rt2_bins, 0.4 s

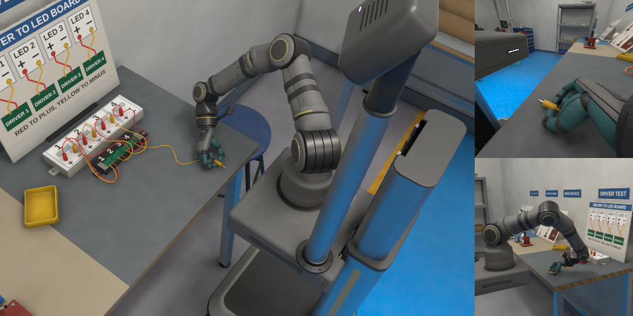R 329 15 -1, -67 1 -75, 2 100 0, 4, tips 15 27 90, 15 50 91, 5 37 62. Base. Camera -154 730 1117, 32 -54 -78, -81 -58 7

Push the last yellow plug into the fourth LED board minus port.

0 128 128 128 128 128 128 255 128 130 127 129 126 127 128 128 126 128 128 128
